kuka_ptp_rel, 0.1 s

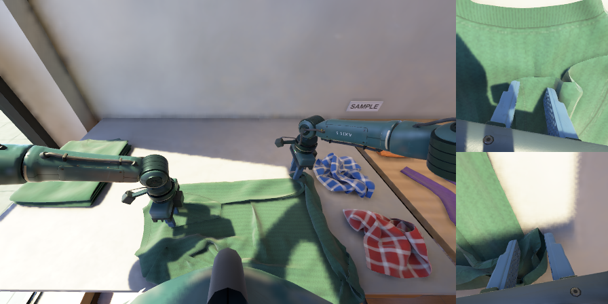R joints 87 33 -114 65 -81 67 -60, 568 -259 830, 0 0 -100, 100 0 0, 33. L joints 87 43 -114 113 78 -67 -16, 386 169 828, 0 0 -100, 100 1 0, 33. Torso joints 400. Base. Head 0 41. Camera 113 0 1335, 75 0 -66, 0 -100 0

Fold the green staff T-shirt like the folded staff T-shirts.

L: PTP_REL {A1 -0.22, A2 -0.07, A3 -0.07, A4 -0.16, A5 -0.20, A6 0.16, A7 0.01}
